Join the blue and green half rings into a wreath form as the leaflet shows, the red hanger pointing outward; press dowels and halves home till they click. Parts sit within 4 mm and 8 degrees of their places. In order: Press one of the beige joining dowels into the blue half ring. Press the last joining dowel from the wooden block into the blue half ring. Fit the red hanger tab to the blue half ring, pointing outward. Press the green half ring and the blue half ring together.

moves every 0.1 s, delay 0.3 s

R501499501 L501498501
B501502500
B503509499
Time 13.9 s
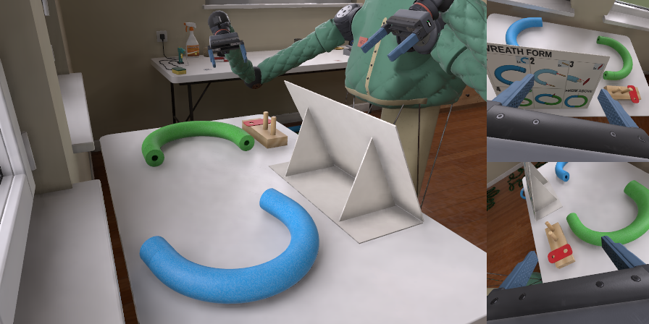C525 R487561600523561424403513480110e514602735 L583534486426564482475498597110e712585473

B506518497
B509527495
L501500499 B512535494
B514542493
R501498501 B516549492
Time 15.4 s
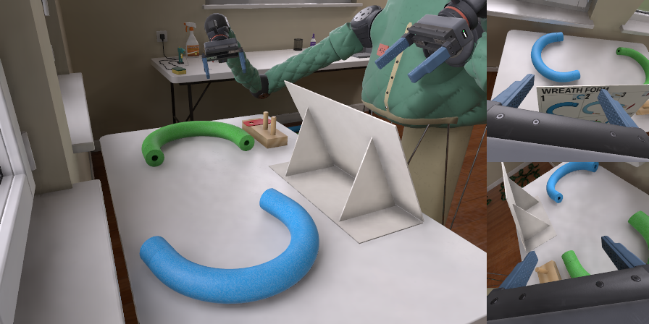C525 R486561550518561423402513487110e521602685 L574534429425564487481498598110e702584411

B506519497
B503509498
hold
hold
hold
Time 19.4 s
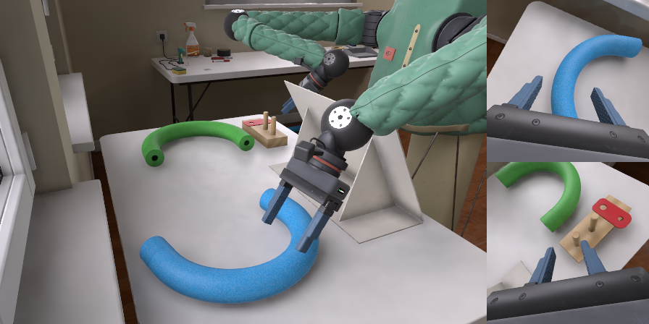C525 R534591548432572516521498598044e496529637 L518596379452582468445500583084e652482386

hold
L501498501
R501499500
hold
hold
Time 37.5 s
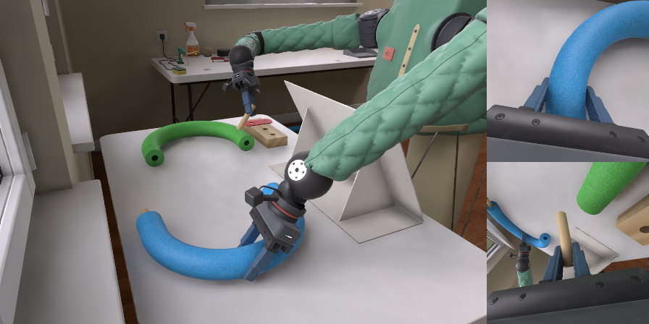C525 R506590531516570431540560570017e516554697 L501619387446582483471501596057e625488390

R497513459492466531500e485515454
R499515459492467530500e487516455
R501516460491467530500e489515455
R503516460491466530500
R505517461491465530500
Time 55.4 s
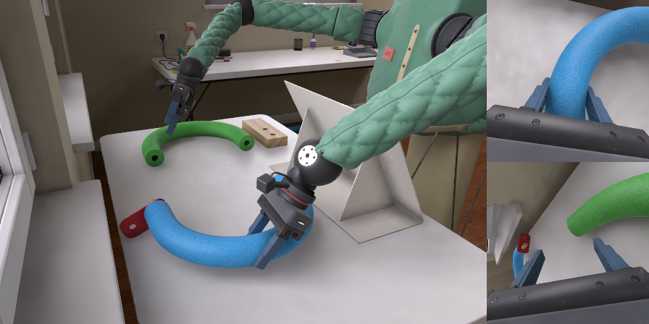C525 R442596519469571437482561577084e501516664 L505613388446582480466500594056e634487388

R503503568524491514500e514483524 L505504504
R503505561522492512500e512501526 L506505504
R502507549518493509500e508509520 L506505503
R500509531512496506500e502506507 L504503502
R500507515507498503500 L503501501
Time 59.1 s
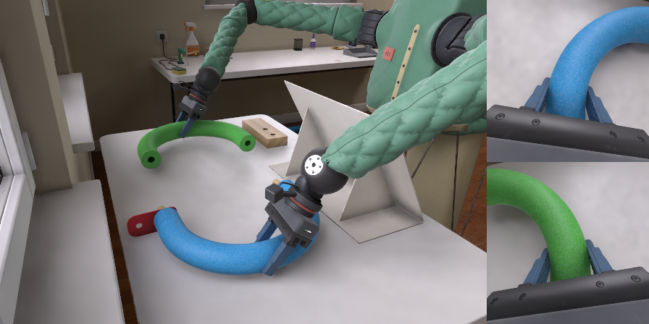C525 R442614548451582472450500587056e505516677 L509619390446582481466500594056e636492386

R516498445e488507447
R517498446500499500500e490508447
R519499448500499500500e492509446
R519502452e494511450
R519505458e496513454
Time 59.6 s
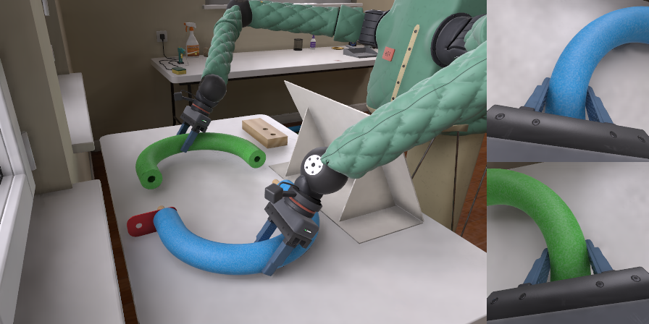C525 R449614518451582471448500586056e498517651 L509618390447582481466500594056e636492386

R513509474e498512469
R507511488
R502505497
hold
hold
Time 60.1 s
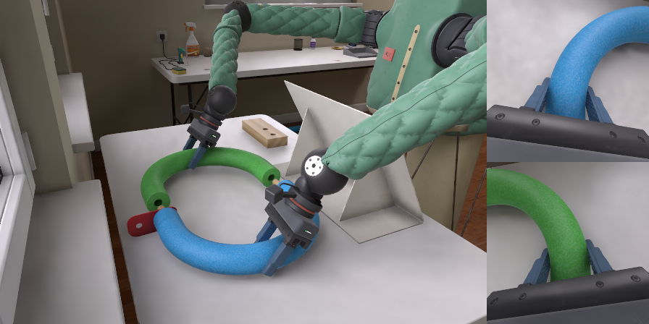C525 R457618497451582471448499585056e496521630 L509619390446582481466499594056e636492386

hold
hold
hold
R502498498500499500500
R504498495
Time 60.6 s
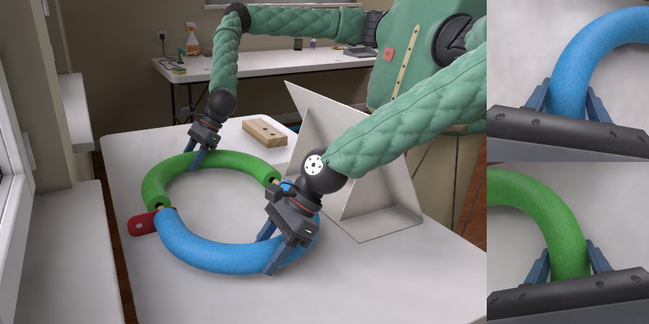C525 R457619496451582470448500585056e496522629 L509618390447582481466500594056e636491386

R505498492
R506499491
R507499488
R509498486
R509498485e501503478
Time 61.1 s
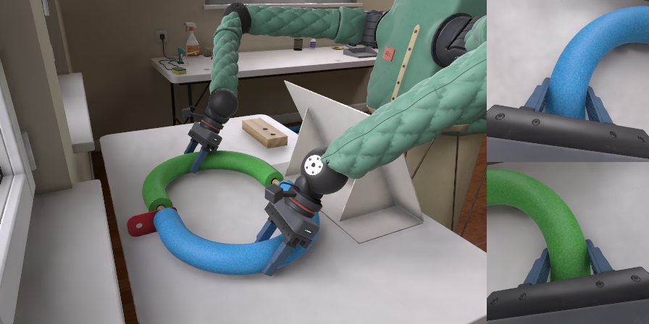C525 R459619494451582470447500585056e496522627 L509619390447582481466500594056e636491386

R508498485 Le488500503
R507498487
R506498490
R507500491
R506498490
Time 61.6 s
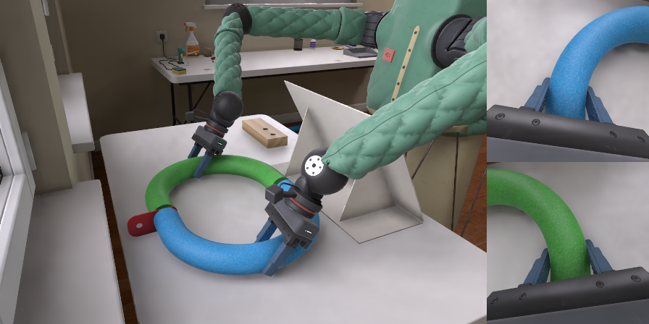C525 R463618486451582470447500585056e496522620 L509618390446582481466499594056e636492386

R506498492
R505498495
R502498502
R499498507
R498498507
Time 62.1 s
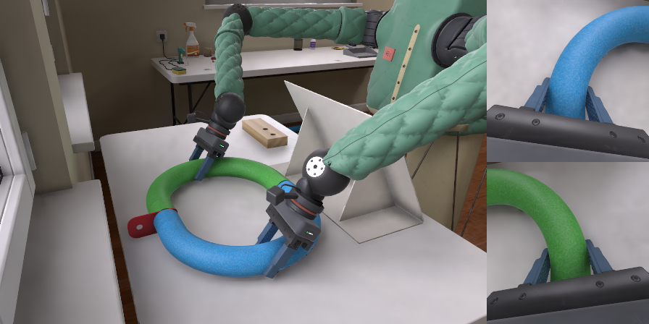C525 R464619483451582470447500585056e496523616 L510619389447582481466499594056e636491386

hold
hold
hold
R501498501
R501498500500500500528 L501498501500500500528
hold
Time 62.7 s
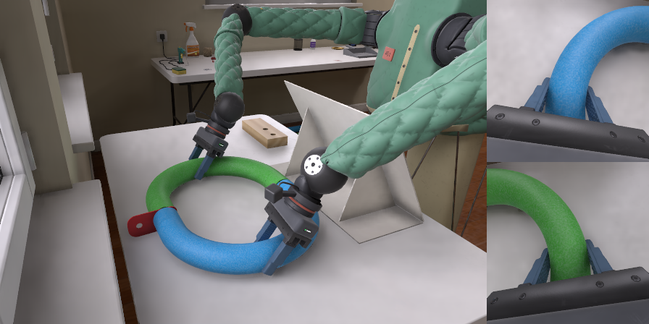C525 R463619484451582470447500585056e496523618 L509619390447582481466499594056e635491386

hold
hold
R501498501 L501497501
R502493501 L502492501
R502485502 L503485502
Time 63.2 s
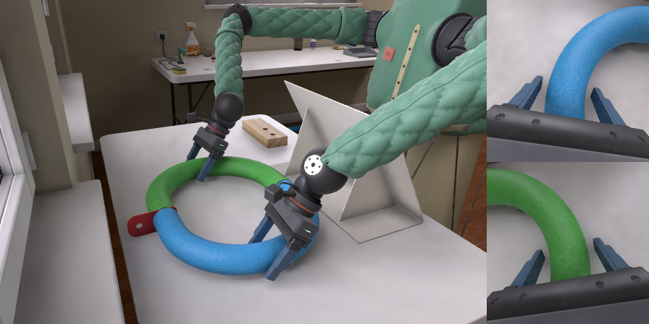C525 R463619484451582470447500585084e496523617 L509619390447582481466499594084e635491386

R503472503e501488500 L503473502e497484506
R503463503e502481501 L503462502e499475509
R501457502e502480501 L502456502e500471511
R500458501e502482500 L501457501e498472512
R498468500e502488498 L499469500e493480510
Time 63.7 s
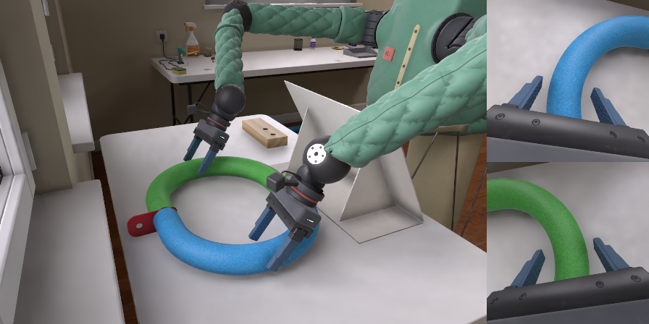C525 R464611484451582470447500585084e496520619 L510611391446582481466499594084e638487387

R498480499e501495495 L497480499e490488508
R498491500e500501495 L498490500e489495505
Le489499503
R501498501
hold
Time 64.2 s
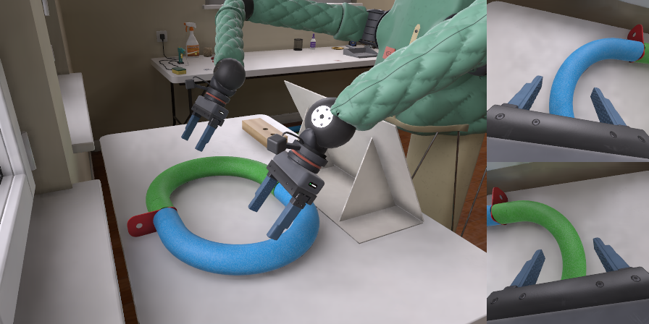C525 R464595484451582470447500585084e497509621 L509595390446582481466499594084e641475391

L502498501
hold
hold
L501499502
hold
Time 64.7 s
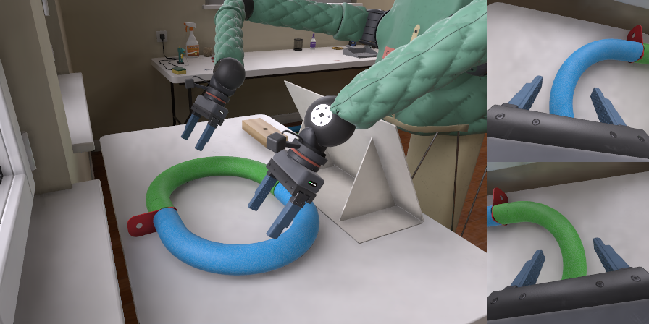C525 R464595484451582470447500585084e497509621 L509595390447582481466499594084e642474391

hold
hold
hold
hold
hold
hold
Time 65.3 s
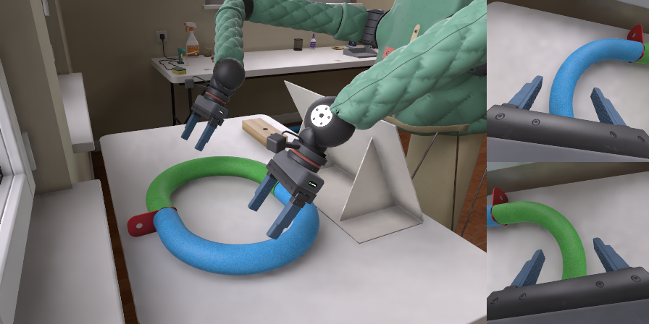C525 R464595484451582470447500585084e497509621 L509595390447582481466499594084e642474391

hold
hold
hold
hold
hold
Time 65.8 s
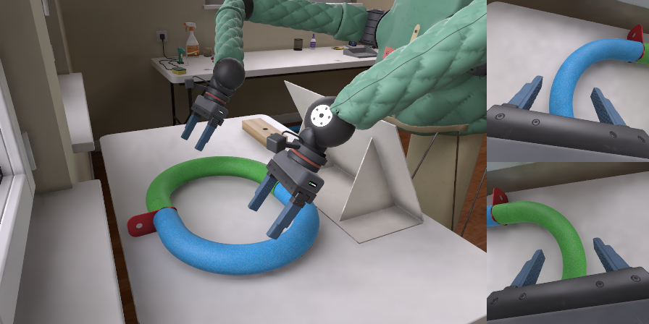C525 R464595484451582470447500585084e497509621 L509595390447582481466499594084e642474391

done
